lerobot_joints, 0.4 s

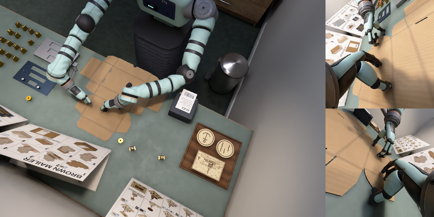R joints 74 23 -23 33 110 -87 -44, 671 -111 4, -2 19 -98, 28 94 18, 32, tips 13 9 91, 13 70 91, 5 37 62. L joints 72 26 -43 63 86 -72 3, 648 30 14, 1 -1 -100, -57 82 -1, 54, tips 11 -4 104, 17 -69 105, 4 -73 105. Torso joints 175. Base. Camera 888 358 1022, -34 -10 -93, -47 88 8
{"right_j1.pos": 74.5, "right_j2.pos": 23.4, "right_j3.pos": -22.6, "right_j4.pos": 32.6, "right_j5.pos": 109.8, "right_j6.pos": -87.1, "right_j7.pos": -43.7, "right_grip.pos": 40, "right_thumb_x.pos": 13.0, "right_thumb_y.pos": 8.7, "right_thumb_z.pos": 91.1, "right_index_x.pos": 13.2, "right_index_y.pos": 69.8, "right_index_z.pos": 91.2, "right_middle_x.pos": 5.2, "right_middle_y.pos": 36.7, "right_middle_z.pos": 62.4, "left_j1.pos": 72.2, "left_j2.pos": 26.3, "left_j3.pos": -42.8, "left_j4.pos": 63.4, "left_j5.pos": 86.3, "left_j6.pos": -71.6, "left_j7.pos": 3.1, "left_grip.pos": 67, "left_thumb_x.pos": 11.3, "left_thumb_y.pos": -4.1, "left_thumb_z.pos": 104.1, "left_index_x.pos": 17.0, "left_index_y.pos": -68.7, "left_index_z.pos": 105.2, "left_middle_x.pos": 3.8, "left_middle_y.pos": -73.0, "left_middle_z.pos": 104.9, "t1.pos": 174.5, "forward.pos": 0.0, "left.pos": 0.0, "turn_left.pos": 0.0}

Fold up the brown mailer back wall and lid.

{"right_j1.pos": 66.6, "right_j2.pos": 27.3, "right_j3.pos": -24.6, "right_j4.pos": 51.6, "right_j5.pos": 100.8, "right_j6.pos": -75.9, "right_j7.pos": -36.6, "right_grip.pos": 40, "right_thumb_x.pos": 12.5, "right_thumb_y.pos": 8.5, "right_thumb_z.pos": 91.0, "right_index_x.pos": 13.2, "right_index_y.pos": 69.8, "right_index_z.pos": 91.2, "right_middle_x.pos": 5.2, "right_middle_y.pos": 36.8, "right_middle_z.pos": 62.4, "left_j1.pos": 71.3, "left_j2.pos": 25.6, "left_j3.pos": -42.9, "left_j4.pos": 62.1, "left_j5.pos": 85.4, "left_j6.pos": -69.9, "left_j7.pos": 1.3, "left_grip.pos": 69, "left_thumb_x.pos": 12.4, "left_thumb_y.pos": -5.4, "left_thumb_z.pos": 104.4, "left_index_x.pos": 17.2, "left_index_y.pos": -73.2, "left_index_z.pos": 105.7, "left_middle_x.pos": 3.8, "left_middle_y.pos": -73.9, "left_middle_z.pos": 105.0, "t1.pos": 173.4, "forward.pos": 0.0, "left.pos": 0.0, "turn_left.pos": 0.0}
